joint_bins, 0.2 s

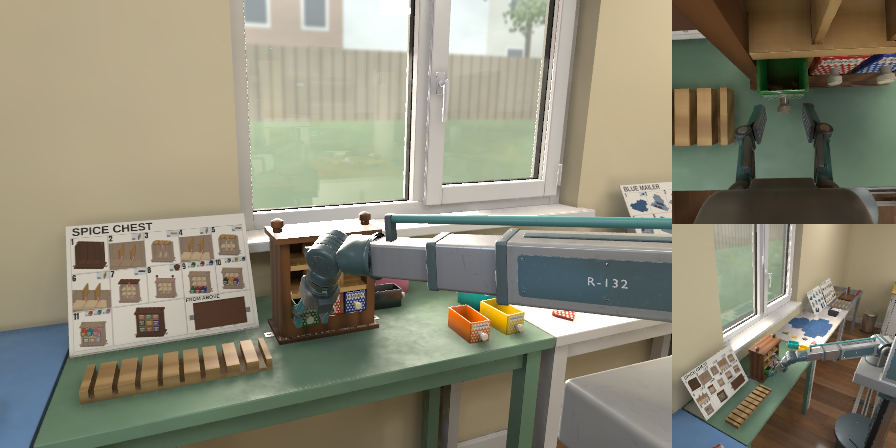R joints -39 84 87 87 -24 -58 46, 672 397 881, 57 1 -82, 2 -100 0, 47. Torso joints 640. Base. Camera -250 652 1318, 92 -31 -23, -32 -95 0

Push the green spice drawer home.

128 128 128 128 128 128 128 76 128 128 128 128
